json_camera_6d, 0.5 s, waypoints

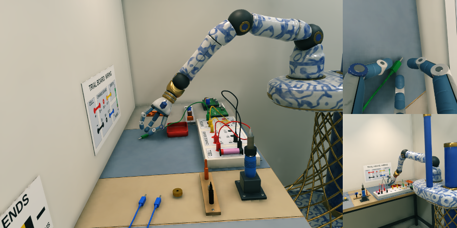R -102 64 1104, -57 82 -8, -74 -47 48, 31, tips 0 -23 147, 20 12 147, -20 12 146. Base. Camera 1234, -8 -95 -31
{"arm": {"position": [-0.102, 0.064, 1.104], "rotation": [-0.354, -0.332, -0.874, -0.741, -0.471, 0.479], "gripper": 0.031, "thumb": [0.000, -0.023, 0.147], "index": [0.020, 0.012, 0.147], "middle": [-0.020, 0.012, 0.146]}, "base": [0.000, 0.000, 0.000]}

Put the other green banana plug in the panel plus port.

{"arm": {"position": [-0.107, 0.067, 1.106], "rotation": [-0.344, -0.326, -0.880, -0.745, -0.476, 0.468], "gripper": 0.018, "thumb": [0.000, -0.016, 0.144], "index": [0.012, 0.008, 0.144], "middle": [-0.014, 0.008, 0.144]}, "base": [0.000, 0.000, 0.000]}
